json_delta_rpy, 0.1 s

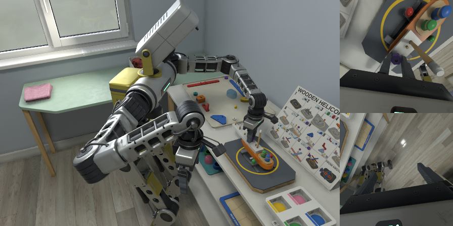R 331 -400 340, 0 0 -100, 0 -100 0, 110. L 487 105 109, 0 0 -100, -39 -92 0, 27. Base. Camera 476 -904 917, -30 77 -57, 94 34 -4

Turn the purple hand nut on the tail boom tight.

{"left": {"rotation": {"roll": 0.0, "pitch": 0.0, "yaw": -11.2}, "grip": 0.19}}
